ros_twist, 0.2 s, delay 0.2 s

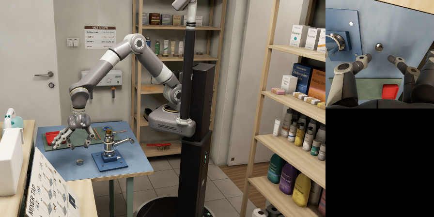R 383 494 111, 2 3 -100, 67 74 4, 43, tips 0 -34 176, 30 124 157, 0 33 178, -30 124 157. Base. Camera -563 1661 834, 37 -87 -33, -91 -40 5

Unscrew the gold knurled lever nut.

twist: {linear: {x: 0.000, y: 0.000, z: 0.000}, angular: {x: 0.00, y: 0.00, z: 0.00}}
gripper: {position: 0.044}
thumb: {thumb_x: 0.000, thumb_y: 0.000, thumb_z: 0.000}
index: {index_x: 0.000, index_y: 0.000, index_z: 0.000}
middle: {middle_x: 0.000, middle_y: 0.000, middle_z: 0.000}
ring: {ring_x: 0.000, ring_y: 0.000, ring_z: 0.000}
cmd_vel: {linear: {x: 0.000, y: 0.000}, angular: {z: 0.00}}
